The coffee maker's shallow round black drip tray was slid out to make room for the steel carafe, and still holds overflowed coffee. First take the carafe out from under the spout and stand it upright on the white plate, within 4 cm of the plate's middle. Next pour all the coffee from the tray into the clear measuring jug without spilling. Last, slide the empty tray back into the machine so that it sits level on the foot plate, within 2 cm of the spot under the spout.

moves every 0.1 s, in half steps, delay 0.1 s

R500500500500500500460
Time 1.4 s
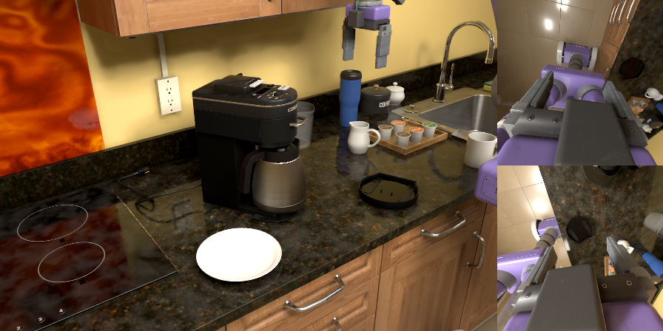C527 R563568516500600500446500584094e637508524 L621550428500600500446500584094e693504410

R498504495499500502460
R497508489498498504460
R493516478494496508460
R487526464489494512466
R482538448486492518500
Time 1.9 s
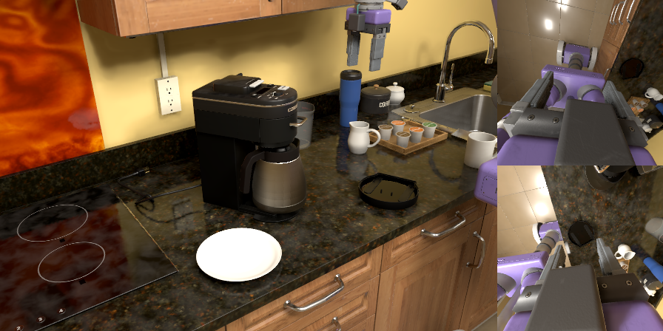C527 R562571513496600497444500583054e638508524 L621550428500600500446500584094e693504410

R476548433482492522500
R469554425478494525500
R466558423475496525500
R463558429475500525500
R459556436475506525500
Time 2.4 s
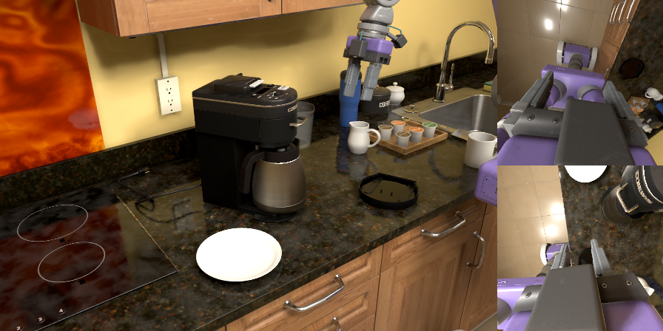C527 R554584494476595478439503579041e638508524 L621550428500600500446500584094e692504410

R457554444477512526500
R456550454480518526500
R455546465481522524500
R455542474483526523500
R456538481486528522500
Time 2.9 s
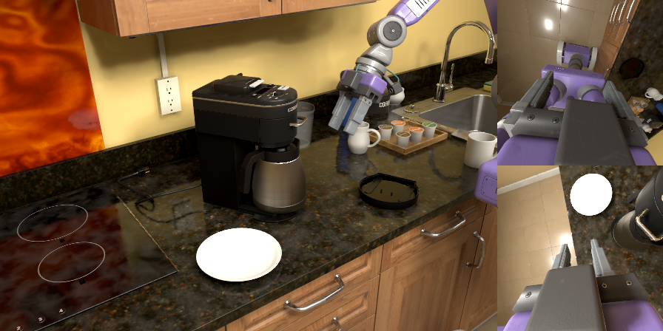C527 R543598481452581467451507587041e631509521 L621550428500600500446500584094e693504410

R457534487487528520500
R458534494490530519500
R458532498491532518500
R460528499492532519500
R461526502495532518500e449524480
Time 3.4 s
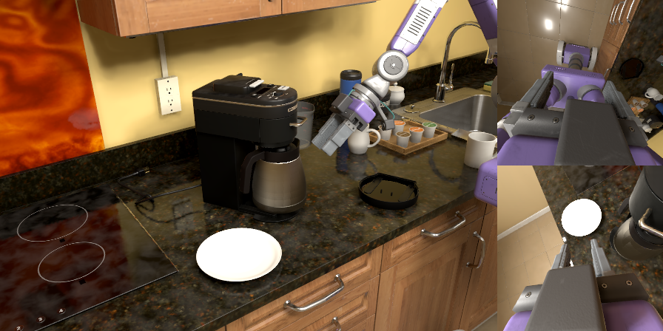C527 R531607479431568476475509596041e619512517 L621550428500600500446500584094e693504410

R461526505496534516500
R462526507496534516500
R464524508498534517500
R465522511499534515500
R467522512501534514500
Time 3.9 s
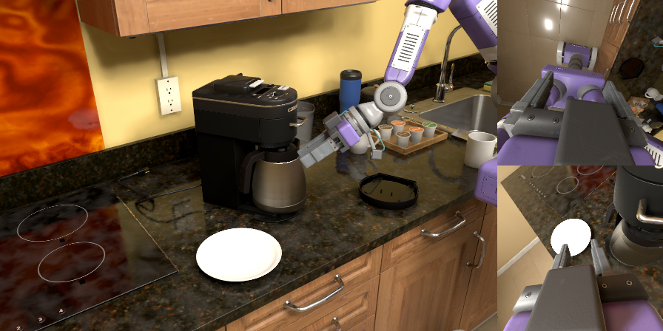C527 R521614481417556498504510599041e606519510 L621550428500600500446500584094e693504410

R467522512501534514500
R467522512501534514500
R467520515501534514500
R469520515504534514500
R469520515504534514500
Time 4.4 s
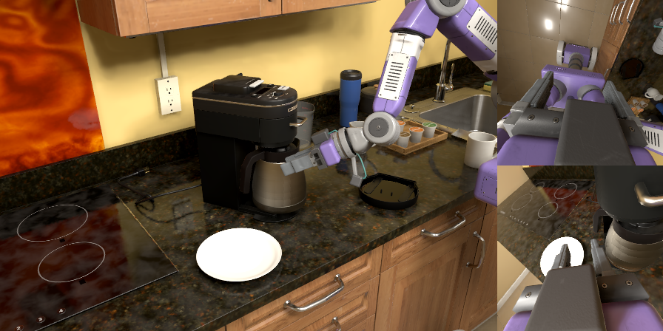C527 R512619484414544525534512593041e594529498 L621550428500600500446500584094e693504410

R470518514504534514500
R472518515505534512500
R473518517506534510500
R473518517508534511500
R474518516508534511500
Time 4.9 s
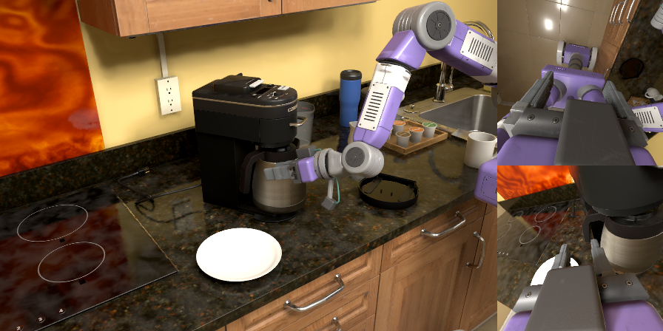C527 R504624489423533554560513579041e585543487 L621550428500600500446500584094e693504410

R475520514508534511500
R476518515507532508500
R477516513507530508500
R483512511506524505500
R489510508504516505500
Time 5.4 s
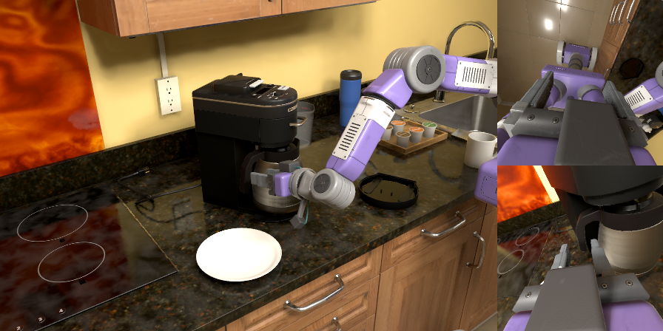C527 R498629492440523577580514558041e579563478 L621550428500600500446500584094e693504410

R494504503503508504500
hold
hold
R499500502
R495502506
R491504513
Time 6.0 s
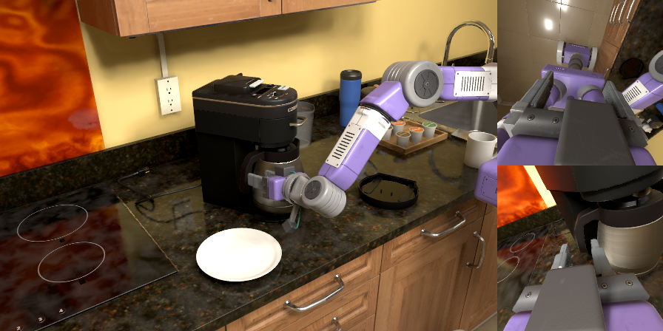C527 R497630493444521580583514554041e578569476 L621550428500600500446500584094e693504410

R483504523
R478506534
R474508541
R470508543
R471504541
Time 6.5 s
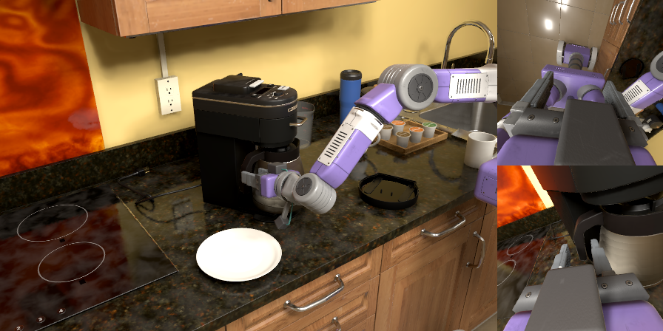C527 R492632500444520580583514554041e577572479 L621550428500600500446500584094e693504410

R476500537
R486494522
R495490509
R499490502
hold
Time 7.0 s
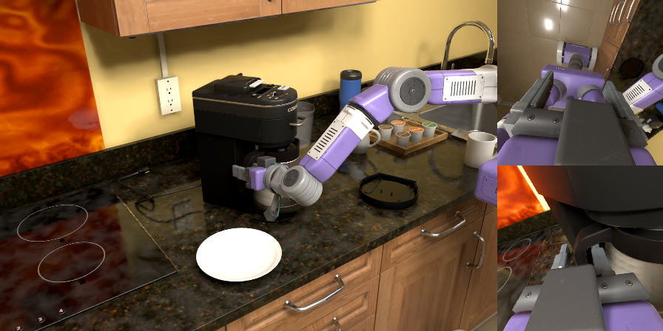C527 R487631508444520580583514554041e576574483 L621550428500600500446500584094e693504410

hold
R500500500500500500460
hold
hold
hold
hold
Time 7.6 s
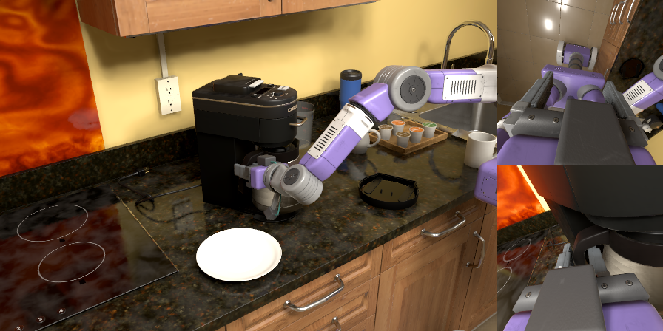C527 R487631508444521580583515554026e576574483 L621550428500600500446500584094e692504410

hold
hold
R501490498
R504484497
R513482493
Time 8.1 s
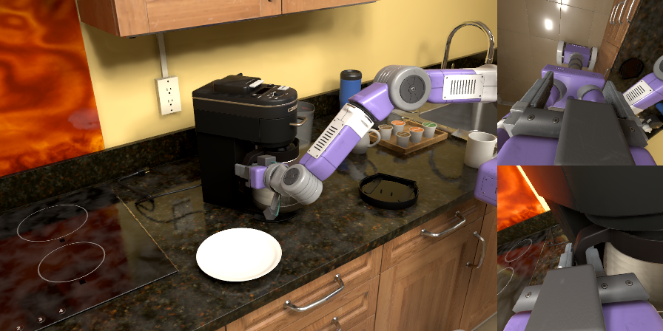C527 R487630508444521580583516554024e576573483 L621550428500600500446500584094e693504410

R521488486
R524490467505494496500
R523492451505486496500
R516494431505478496500
R506498415505472496500
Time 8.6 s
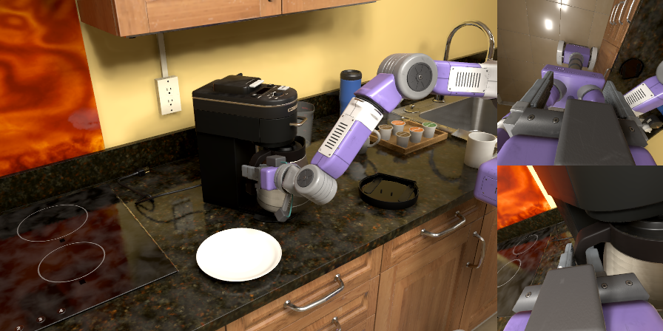C527 R492628500438521576578515560024e577567481 L621550428500600500446500584094e692504410

R497498403504468497500
R490498402504466497500
R486496402505466496500
R483496403505464496500
R481496404504464497500
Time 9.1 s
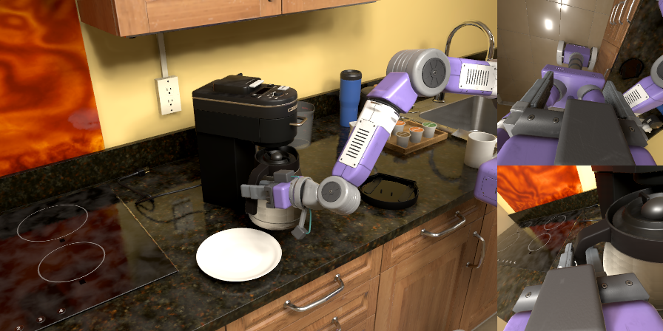C527 R489628474418521554557515581024e580563474 L621550428500600500446500584094e692504410

R479498407504464497500
R478496409504464497500
R478496414504464500500
R477494415504466500500
R478496421504466500500
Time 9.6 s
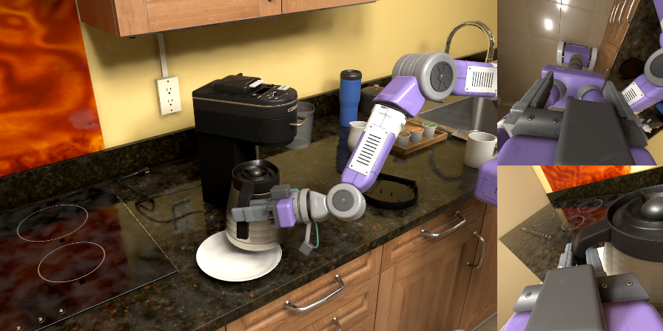C527 R483629449405522524527515595024e582564469 L621550428500600500446500584094e693504410

R479494432504470500500
R484496449504476500500
R491494466504482500500
R494494481504488502500
R497494492
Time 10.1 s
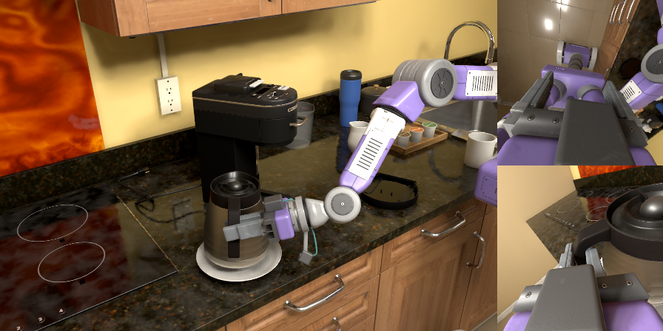C527 R479629434402522501505515599024e582567468 L621550428500600500446500584094e693504410

hold
R502496501506500501500
R501494503508500502500
hold
R502496501505500503500
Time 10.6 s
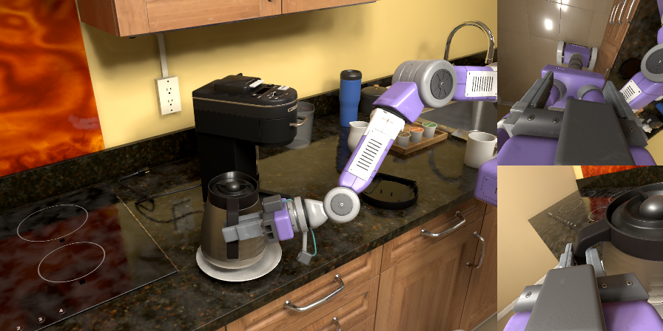C527 R478629434402521500503514599023e582567468 L621550428500600500446500584094e693504410

hold
R502496501
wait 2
R502494501
hold
R503494499
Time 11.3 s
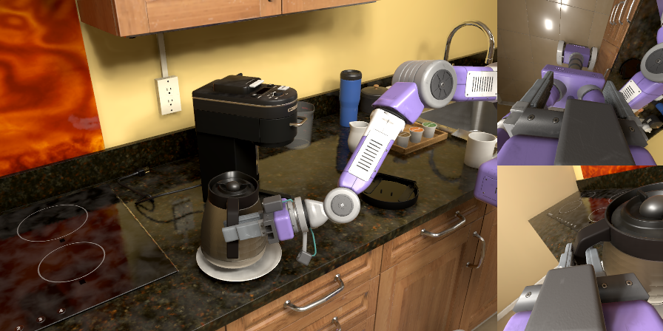C527 R478628434402521500503514599023e582567468 L621550428500600500446500584094e693504410

hold
hold
hold
R509498500
R516502499
R519510499
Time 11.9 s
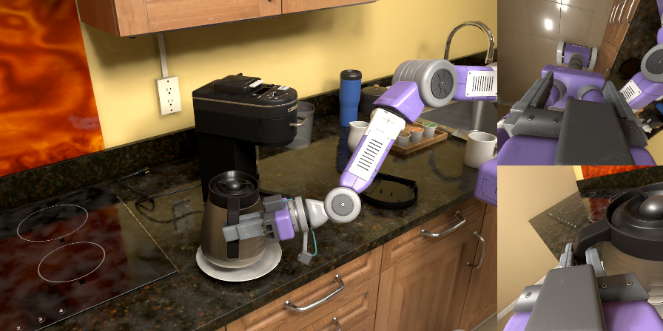C527 R479628434402521500503514599023e582567468 L621550428500600500446500584094e693504410

R516518499
R511520501
R504514502
R502504501
hold
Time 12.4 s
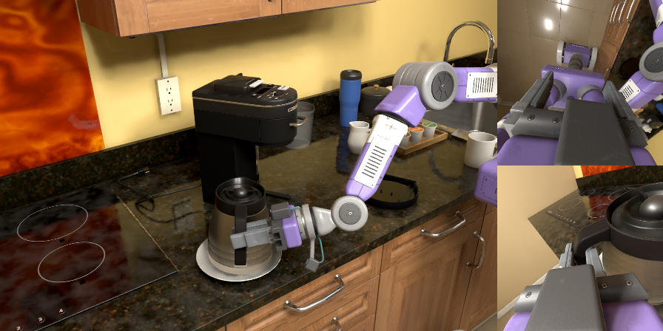C527 R482633434402521500503514599023e582568467 L621550428500600500446500584094e693504410

hold
hold
R502502501
R502506501
hold
hold
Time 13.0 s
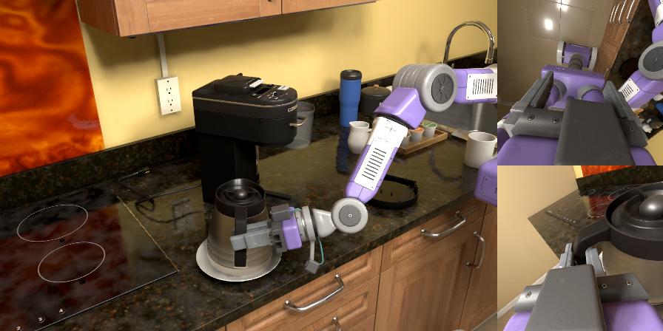C527 R482634433402521500503514599023e582569467 L621550428500600500446500584094e693504410

hold
R500498500
hold
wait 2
R502496501504500500500
hold
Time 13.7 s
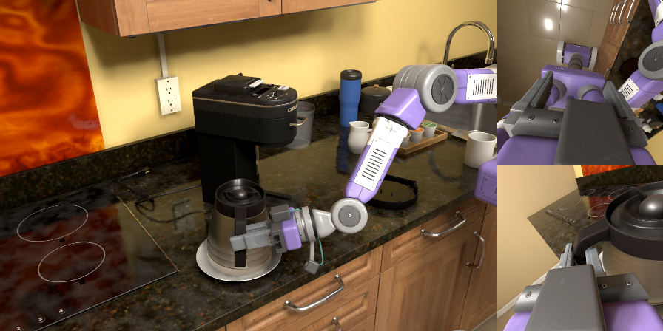C527 R482634433402521500503514599023e582569467 L621550428500600500446500584094e693504410

R500496500
hold
R502496501505500503516
R502498501499500502500
hold
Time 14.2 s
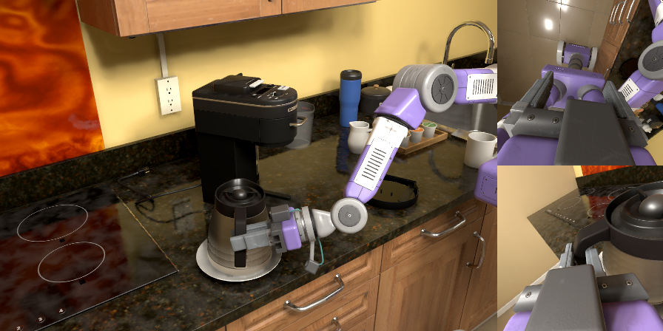C527 R482634433402521500503514599023e582569466 L621550428500600500446500584094e693504410

hold
hold
R507506499
R515508501
R530506502
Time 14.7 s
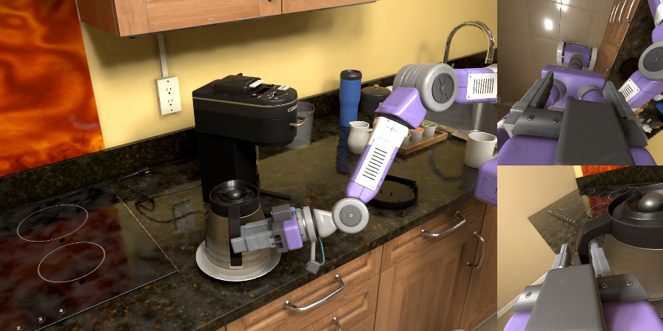C527 R483634433402521500503514599039e582569467 L621550428500600500446500584094e693504410

R549504501
R564500500
R574500501
R572502504501510498500
R561502509501526494500
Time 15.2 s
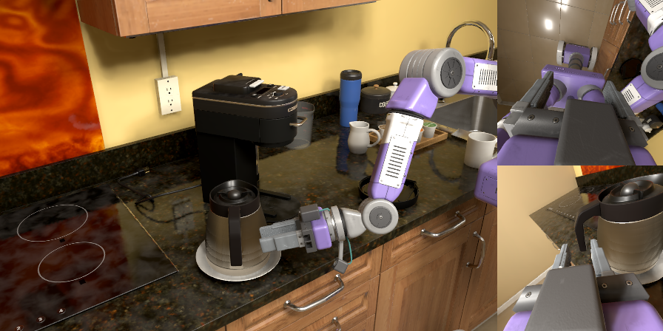C527 R499635434402521501504514599039e584561466 L621550428500600500446500584094e692504410

R551504515500536491500
R550506522500538491500
R550506529500538491500
R549504531500540491500
R548506534498540490500
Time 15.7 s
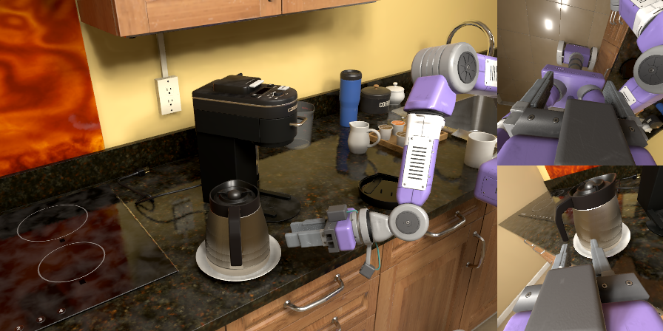C527 R513635439409528531535512593039e588559461 L621550428500600500446500584094e692504410

R548506534497538492500
R547504536497538492500
R547506539496538491500
R547504540496538491500
R547504540495538493500
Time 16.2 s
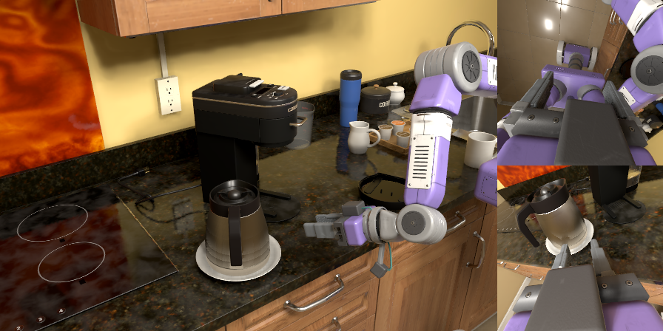C527 R525637449427536559566511575039e589559459 L621550428500600500446500584094e693504410

R547502540495538493500
R547502540495538493500
R547502540495538493500
R547502539494538495500
R547500539494538495500
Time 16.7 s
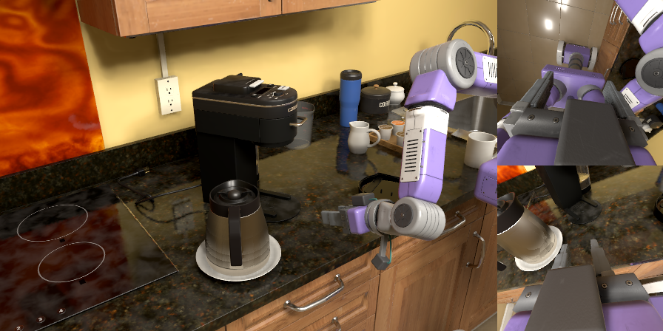C527 R538637460454544577588509547039e587558462 L621550428500600500446500584094e693504410

R547500540492538494500
R547500539491538495500
R547498539493538496500
R547498536493538496500
R545500535492538498500
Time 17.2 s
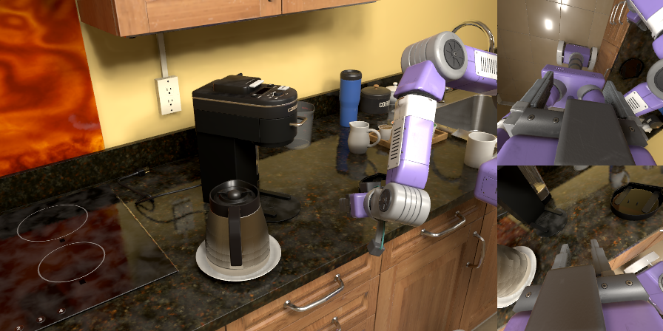C527 R551637470485551585599507514039e585556468 L621550428500600500446500584094e693504410

R547500536492538498500
R546498538492538498500e489486546
R545498535489538499500
R545500535491536500500
R543502534491536500500
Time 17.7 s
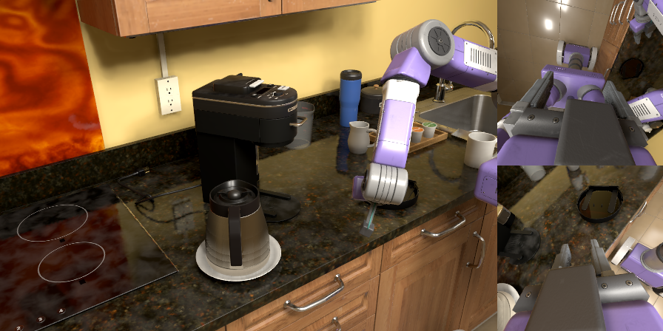C527 R563637480514558580597506478039e582552479 L621550428500600500446500584094e693504410

R544502532491538500500
R544502532490538502500
R543504534492538503500
R541504533492538503500
R541506530492538503500
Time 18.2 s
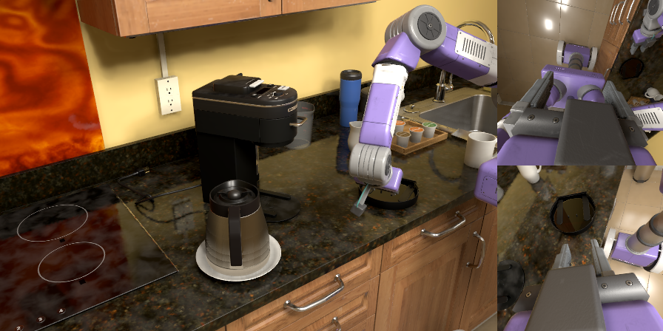C527 R575638489539564566584504446039e582547491 L621550428500600500446500584094e693504410

R541508530492536503500
R540510532493536505500
R540514532493538505500
R540516532493538505500
R537518533493536505500
